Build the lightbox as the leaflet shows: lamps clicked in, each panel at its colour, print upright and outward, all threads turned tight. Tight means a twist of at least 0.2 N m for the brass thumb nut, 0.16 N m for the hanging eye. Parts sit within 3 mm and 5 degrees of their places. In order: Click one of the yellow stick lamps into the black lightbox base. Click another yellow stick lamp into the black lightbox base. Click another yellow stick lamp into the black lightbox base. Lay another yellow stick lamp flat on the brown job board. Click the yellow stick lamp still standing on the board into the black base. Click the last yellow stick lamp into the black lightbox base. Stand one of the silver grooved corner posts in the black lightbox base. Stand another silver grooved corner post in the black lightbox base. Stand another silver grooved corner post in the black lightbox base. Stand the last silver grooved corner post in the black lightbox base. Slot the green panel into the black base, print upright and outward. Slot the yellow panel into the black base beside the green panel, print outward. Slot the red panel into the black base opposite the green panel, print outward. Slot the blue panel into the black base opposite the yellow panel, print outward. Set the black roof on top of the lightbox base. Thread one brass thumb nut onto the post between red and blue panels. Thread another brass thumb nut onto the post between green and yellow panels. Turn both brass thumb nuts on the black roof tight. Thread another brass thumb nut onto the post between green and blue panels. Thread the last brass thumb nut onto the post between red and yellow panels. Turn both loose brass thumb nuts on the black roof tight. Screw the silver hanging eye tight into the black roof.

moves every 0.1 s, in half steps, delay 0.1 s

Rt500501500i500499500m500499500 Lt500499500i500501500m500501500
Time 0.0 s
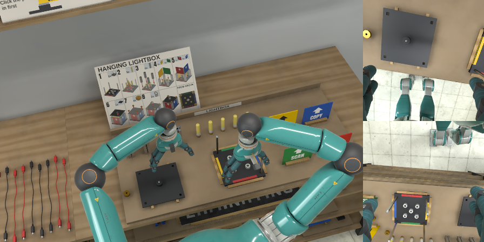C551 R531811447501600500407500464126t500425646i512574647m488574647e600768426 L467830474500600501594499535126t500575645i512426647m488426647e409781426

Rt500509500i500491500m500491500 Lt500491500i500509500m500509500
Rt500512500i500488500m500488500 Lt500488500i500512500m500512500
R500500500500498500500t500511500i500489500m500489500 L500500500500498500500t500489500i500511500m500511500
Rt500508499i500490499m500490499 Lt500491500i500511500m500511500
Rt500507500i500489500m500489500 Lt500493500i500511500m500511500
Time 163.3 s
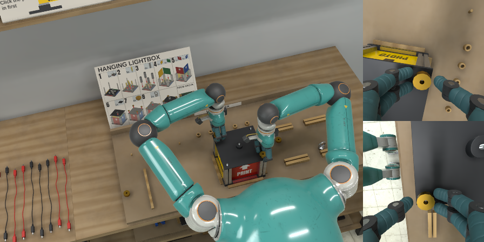C551 R552845486500600500455500589029t500477645i512522647m488522647e617803518 L509845514500600501447499585029t500523645i512477647m488478647e447785470

R502500501500388500500e502504501 L498498499500384500500
R501502503500386500500e503498499 L501500498500382500500
R501504503500386500500e504500500 L499504497498384499500
R501502503500396500500 L499504497500394500500
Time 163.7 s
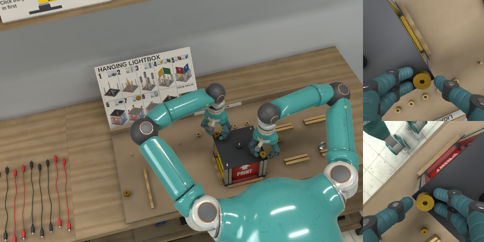C551 R552845486501600500403501526029t500477645i512522647m488522647e617803518 L509845513500600501401500515029t500523645i512477647m488478647e449780468

R501504503500410500500 L499504497500406500500
R500502500500446500500 L500500500500444500500
hold
L500500500
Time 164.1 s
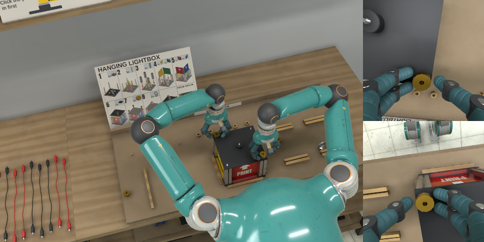C551 R552846486501600500401501483029t500477645i512522647m488522647e616807519 L509846513500600501404500471029t500523645i512477647m488478647e449778468

hold
Rt500504500i500496500m500495500 Lt500496500i500505500m500504500
R499500502502502501500t500505500i500495500 L500500500501502498500t500495500i500506500m500505500
R501498503502504501500t500505500i500495500m500495500 L500500500501504498500i500506500m500505500
R502498501500508500500t500502499i500498499m500498499 L500500500500508500500i500503499m500502499
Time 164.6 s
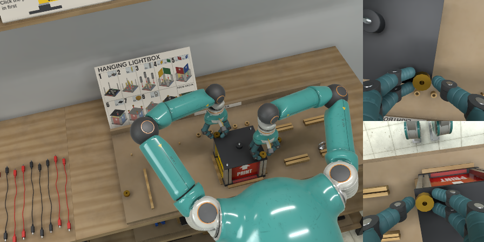C551 R552846487500600501401501484021t500481645i512518647m488519647e616807519 L509846513501600501404501472021t500519645i512482647m488481647e449779467

R500500500500516500500t500507497i500495498m500494498 L500500500500516500500t500493498i500506498m500505498
R500500500500530500500t500511496i500491497m500490497e504486498 L500500500500530500500t500489496i500509496m500508497
R500500500500550500500t500512496i500491497m500489497 L499498502500550500500
R499498497500578500500t500512495i500491497m500490496 L501498503500580500500t500490496i500509497m500508498
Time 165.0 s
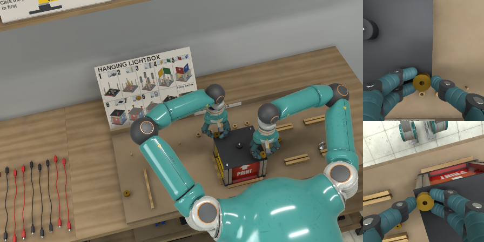C551 R552846487501600501400501507016t500483644i512516646m488516646e617804518 L508846513501600501400501494016t500517645i512484646m488483646e448780468

R499498497500602500500t500510496i500492497m500492497e509472493 L501498503500606500500t500491497i500507498m500507498
R499500497500614500500i500493498 L502498501502616501500
R498500499502618501500t500508497i500494498m500493498e511464490 L502500501502620501500t500492497m500506498e494518506
R498498499501618503500m500494498 L503500502500620500500t500493497i500506498m500505498
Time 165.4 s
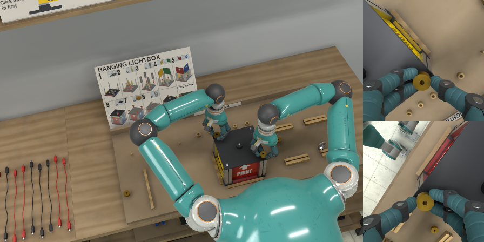C551 R552846486501600501428500569015t500483644i512516646m488516646e618800517 L509846513500600501421500561016t500517645i512484646m488484646e447784469

R498498499501618503500i500495498 L503500502500620500500m500505499
R497500501499618502500t500508497e504468489 L504500500500620500500t500494498i500505499m500504499e499514506
R497500501499616502500 L503500499500620500500
R497498501499616502500 L503500499500620500500
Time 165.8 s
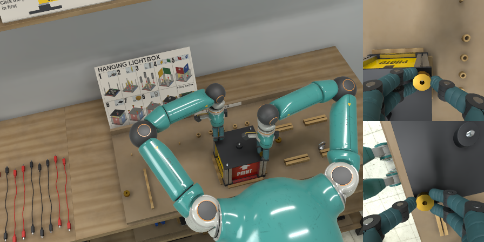C551 R551846486500600501517499599016t500483644i512516646m488516646e620792514 L509846514501600501508499600016t500517645i512484647m488484646e446789471

R497498501500618500500e503468488 L503500499500620500500m500503499
R497500501500616500500 L503500499502618501500i500505498
R498500503502618501500e504468486 L502500497502620501500t500495498m500502499e498514503
R498498503501618503500 L502500497500622500500t500496498i500504498
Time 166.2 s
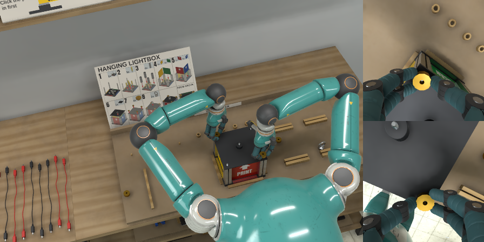C551 R551846486501600502587498550016t500483644i512516646m488516646e620785511 L510846513500600501583499556016t500517645i512483647m488484646e446793473

R498498503499616502500e505470484 L501500498500620500500
R499500502499616502500 L501500498500618500500
R501500503500618500500 L499500497500620500500t500494498i500507498m500504499
R501500503500618500500e501472482 L499500497500622500500t500493498i500508498m500505499e497514505
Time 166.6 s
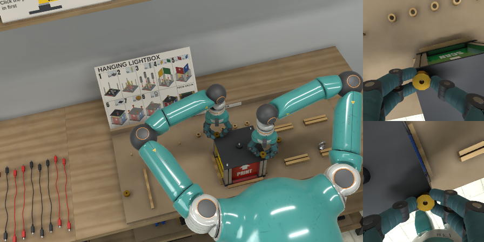C551 R551846487501600501594499467016t500484644i512516646m488517646e621780508 L510846513501600501596499472016t500517645i512483646m488484646e445797474

R501498503502616501500 L499500497500620500500t500492497i500509497m500506498
R501498503502618501500 L499500497500620500500
R501500503499618502500e502470480 L500500500500620500500t500493497m500505498e500514504
R502500501499618502500 L500500500500620500500t500494498i500508498
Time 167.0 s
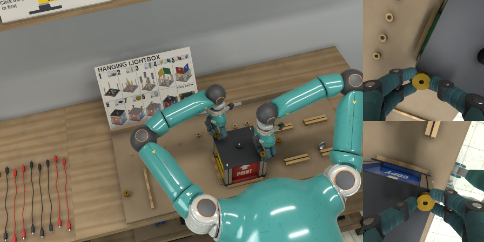C551 R551846487501600501535500406016t500484644i512516646m488517646e622773504 L509846513501600501538500408015t500516645i512483646m488484646e445800475

R502500501502616501500 L500500500500620500500i500507498m500504499
R502500501502618501500e501488491 L500500500500622500500t500495498
R503498499499616502500 L500500500500618500500
R501500498499606502500e504502500 L500500500500610500500i500506498e501508503
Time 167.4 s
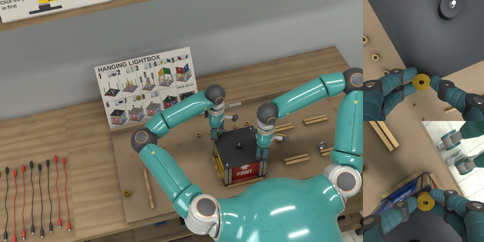C551 R552846487501600501452501412016t500484644i512517646m488517646e622770502 L509846513501600501454501411016t500517645i512483646m488484646e445804476

R500500500500592500500 L500500500500596500500
R500498500500556500500 L500500500500558500500m500503499
R500498500500522500500 L501500498
hold
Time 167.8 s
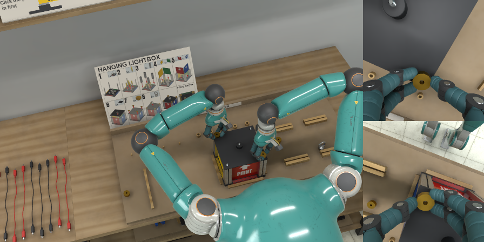C551 R552846487501600501419501442016t500484644i512516646m488517646e622769501 L508846513501600501419501441016t500517645i512483646m488484646e445805476

hold
R499498502502488501500t500506498i500495499m500494498 L501498498500488500500t500496499i500504499
R499496502502472501500t500502499i500498499m500498499 L503498499500474500500t500499500i500501500m500501500
R497496501500448500500t500499500i500501500m500501500 L503496499500448500500t500501500i500499500m500499500
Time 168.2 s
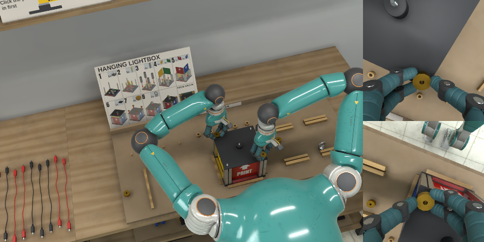C551 R552846487501600501424501435016t500483645i512517646m488517646e622770502 L509846513501600501424501435017t500517645i512483647m488484646e445805476

R497496501498422499500t500498500i500502500m500502500 L504496498500420500500t500502500i500498500m500498500
R497496501501402498500t500497500i500503500m500504500 L501498498500400500500t500503500i500496500m500497500e499484495
R500500500501392498500 L501500498498390499500t500503500i500496500m500497500
R500502500501388498500 L501500498498386499500
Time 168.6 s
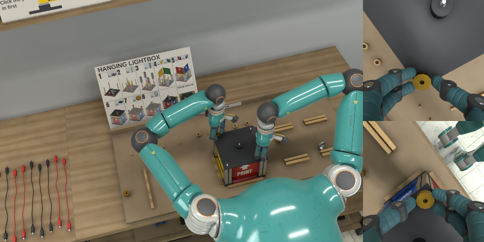C551 R551845487501600501482501402023t500480645i512520646m488520646e622775505 L509845512501600501483501402024t500521645i512480647m488480647e445802476

R498502499499386497500e497524517 L502500501500382500500m500499499e500480496
R498500499499386497500t500498500i500501500m500501500 L502500501500382500500i500499500
R498500499500388500500m500501500 L502498501500384500500t500501500i500499500m500499500
R498500499500386500500t500498500i500502500m500501500 L502500501500382500500
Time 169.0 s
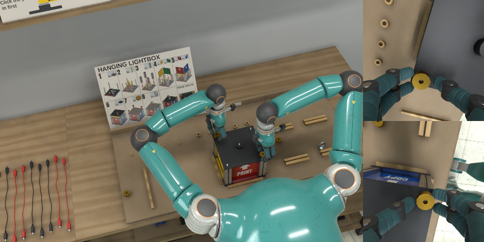C551 R551845487501600501561500421026t500478645i512521646m488521646e621781509 L510845513501600501564500423026t500522645i512478647m488479646e445799475

R498500499501388498500m500501500e495524513 L501500503500384500500t500501500e500478496
R499500497501386498500t500499500 L501500503500384500500t500501500m500499500
R499500497500386500500 L499498502500384500500
R501502498498386499500t500499500e496526511 L501500503500384500500
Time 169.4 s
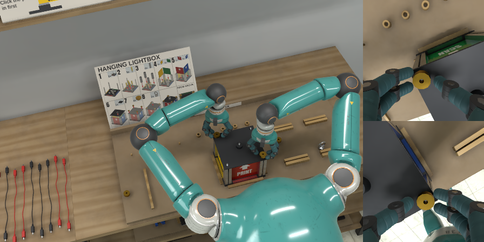C551 R551845487501600502598499482028t500477645i512522646m488522646e620785511 L510845513501600501599500487028t500523645i512478647m488478646e446796474

R501500498501386498500t500499500 L501500503500382500500
R499500497501386498500 L499500502500384500500e502478492
R501500498500386500500 L497500501500384500500
R501500498498386499500t500500501 L497500501500382500500
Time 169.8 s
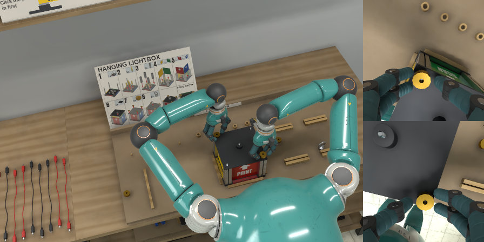C551 R551845486500600502571499570029t500476645i512522646m488522646e619793515 L509845513500600501566499575029t500523645i512478647m488478646e446791472

R503500499501388498500e492526509 L499500502500384500500
R503500499501388498500 L497500501500384500500
R503500499500388500500 L498500499500384500500e502478489
R503502499500386500500e496526507 L498500499500384500500
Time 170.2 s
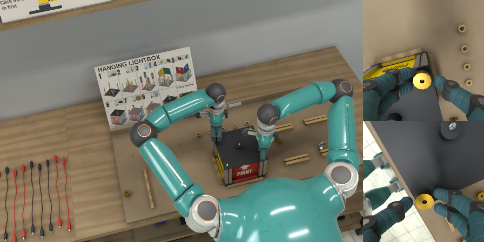C551 R551845486500600501495499600029t500476646i512522646m488522646e618799517 L509846514500600501486499599029t500523645i512478647m488478646e447787471

R503502499501386498500 L498498499500386500500
R502500501501386498500e494520506 L498500499501384498500
R501500503499386497500e501506503 L498500499500384500500
R501502503498386499500e500504500 L499500497498384499500
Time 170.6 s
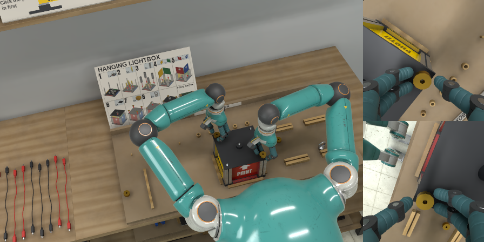C551 R552845486501600501422500563029t500476646i512522646m488522646e617803518 L509845513500600501416500554029t500523645i512478647m488478646e448783469

R502502501500388500500e504496498 L501502498498384499500
R502504501500396500500 L499506497500392500500
R499500502500410500500e495514504 L499500497500408500500
R499502502500446500500 L500500500500444500500
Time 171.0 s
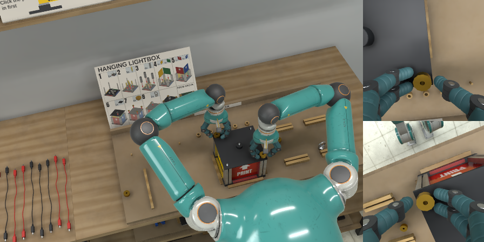C551 R552846487500600500400500492029t500476646i512522646m488522646e617805518 L509846513501600501402501480029t500523645i512478647m488478646e449779467

hold
L500502500
R500498500500500500500
hold
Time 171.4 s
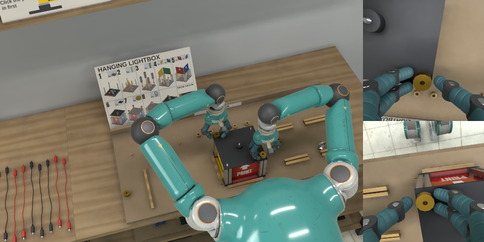C551 R552846487500600501401500484029t500476646i512522646m488522646e617805518 L509846513500600501404501471029t500523645i512478647m488478646e449779468

Rt500505500i500497501m500496501 Lt500496500i500505500m500504500
R498500499500502500500i500496501m500496501 L500498500500502500500t500495500
R499500497501504498500t500506500m500495500 L499498502500504500500i500505500m500505500
R501498498501508498500t500501500i500499500m500498500 L499498502500508500500t500499500i500501500m500501500
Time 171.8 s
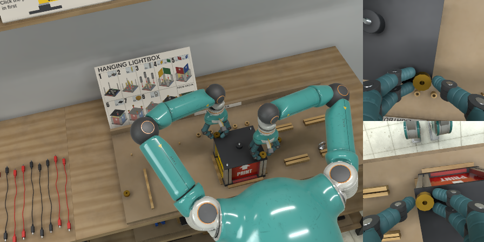C551 R552846487501600501401501485021t500481646i512519647m488519647e617805518 L509846513500600501404501472021t500520645i512482647m488481646e449779467

R500498500500514500500t500505498i500496498m500496498 L500500500500516500500t500495498i500504498m500504499
R500500500499530502500t500508497i500494498m500493498 L500500500500530500500t500490496i500509497m500507498
R500500500500550500500t500505498i500497499m500495498 L499500502500550500500t500493498i500506498m500505499
R499500497500578500500e506478494 L499500502500580500500t500493497i500506498m500505498
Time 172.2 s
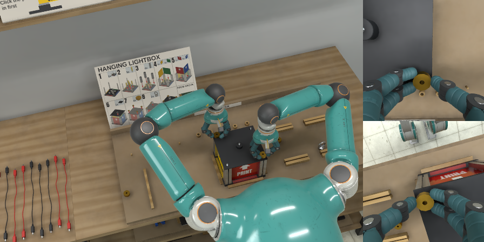C551 R552846487501600501400501508017t500483645i512517646m488517646e617804518 L509846513500600501400500495017t500517644i512483646m488484646e448781468

R499500497500602500500t500504499i500498500 L499500502500604500500t500493498i500507498e492516505
R499500497501616503500t500505498i500497499m500496499 L502500501502616501500
R498500499501618503500t500506498m500495499e509468489 L502500501502620501500t500492497i500508497m500506498
R498500499500618500500i500496499 L502500501500620500500t500491497i500509497m500507498
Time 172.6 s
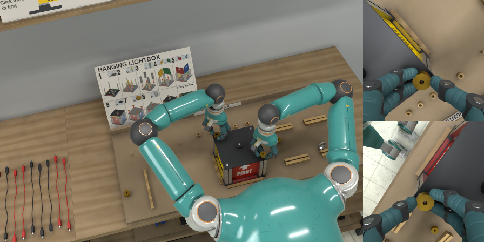C551 R552846486500600501437499577017t500483645i512516646m488517646e619797516 L509846513500600501428499570016t500517645i512484646m488484646e447785470

R498500499500616500500t500507498m500494498e504468489 L502500501500620500500e498518508
R498500499499618502500 L502500501500620500500i500508498
R498500499501618503500t500506498e505468487 L503500499500620500500m500506498
R497500501500616500500t500505498m500495498 L503500499500620500500t500492497i500507498
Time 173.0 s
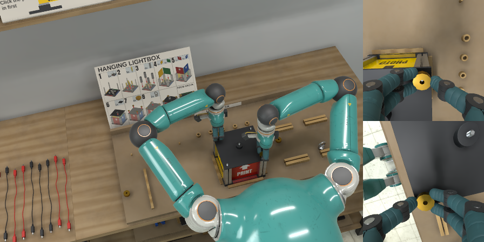C551 R551846486500600502519498598016t500484645i512516646m488517646e620790514 L509846514501600501509499600016t500517645i512484646m488484646e446789471

R497500501500616500500i500497499m500496499 L503500499502620501500m500505498
R497500501501616503500t500504499e504470486 L503500499502620501500t500493498i500506498e499516506
R499500502501618503500 L502500497500620500500m500504499
R499500502499618502500e504466481 L502500497500620500500t500494498
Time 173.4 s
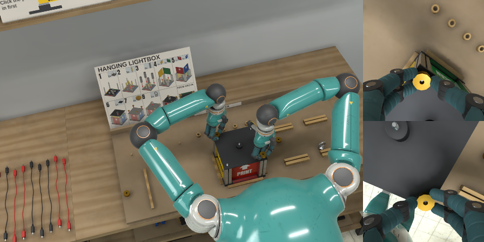C551 R551846486501600502586498550017t500483645i512517646m488517647e621784511 L509846513501600501582499557016t500517645i512484646m488484646e446793473

R499500502500618500500 L501502498500620500500
R499500502500618500500t500503499i500498499m500496499 L501500498500620500500i500505498m500504499e498512503
R499500502501618503500m500497499 L499500497500620500500t500495498
R501500503501618503500 L499500497502620501500m500503499
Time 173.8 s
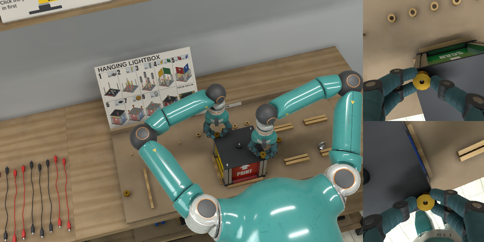C551 R551846487501600501594499466017t500483645i512517646m488517647e621778508 L510846513501600501596499472016t500517645i512483646m488484646e445796474

R502500501500616500500t500502499e501472482 L499502497502620501500
R502500501500616500500t500503499 L499500497500620500500
R502500501502616501500 L499500497499620502500e498514503
R502500501501616503500t500504498i500497499m500496499e502470478 L498502499499618502500t500494498i500506498m500504498
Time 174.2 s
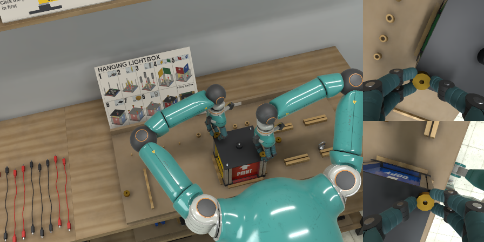C551 R551846487502600501534501406017t500483645i512517646m488517646e621772504 L509846513501600501538501408016t500517645i512483646m488483646e445800475

R500500500501616503500e502484489 L498500499500620500500m500505498
R500500500499618502500t500505498 L497500501500620500500i500507498
R500500500499614502500i500496499 L497500501500618500500t500494498
R501500498500608500500t500507498m500495499e502496497 L499500502500610500500
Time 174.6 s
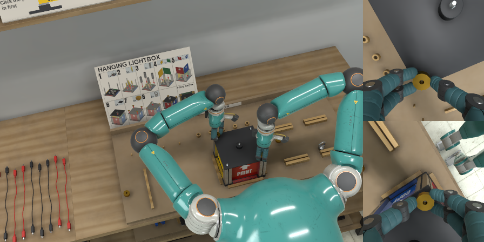C551 R552846487501600501451501413016t500483645i512516646m488517646e622769501 L509846513501600501453501412016t500517645i512484646m488484646e445804476

R501500498500592500500i500495499 L499502502500594500500e501508503
R500500500500556500500 L500500500500558500500t500495498i500505499m500504499
R500500500502520501500t500506498i500496499m500496499 Lt500496498i500504499m500503499
Rt500504499i500498499m500498499 Lt500495498i500505499
